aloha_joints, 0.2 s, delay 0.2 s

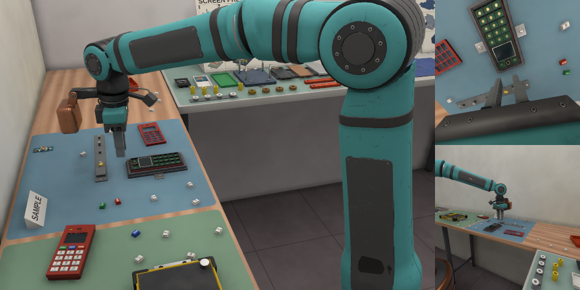R joints 23 6 102 0 72 -41, 654 -253 877, 0 0 -100, -31 95 0, 23. Camera 267 543 1372, 16 -86 -49, -98 -18 0
[0.403, 0.103, 1.776, 0.000, 1.261, -0.723, 0.21]

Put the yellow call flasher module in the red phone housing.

[0.371, 0.194, 1.699, 0.001, 1.250, -0.422, 0.21]
